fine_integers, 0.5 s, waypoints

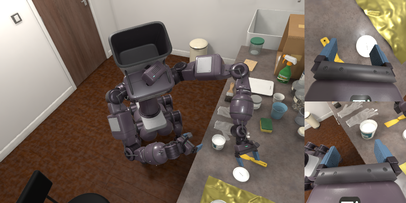R 646 125 141, -32 87 -38, 94 35 0, 94. L 839 370 75, 76 -1 -64, -1 -100 0, 89. Camera 1272 -187 1205, -69 12 -71, 30 95 -12
64603,12479,14066,-11764,-16808,-7793,9386,83854,36983,7500,28435,-69,13229,8878

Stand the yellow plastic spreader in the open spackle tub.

63355,7262,14808,-11721,-16797,-7742,9385,83410,41174,7399,29753,5361,12808,6400
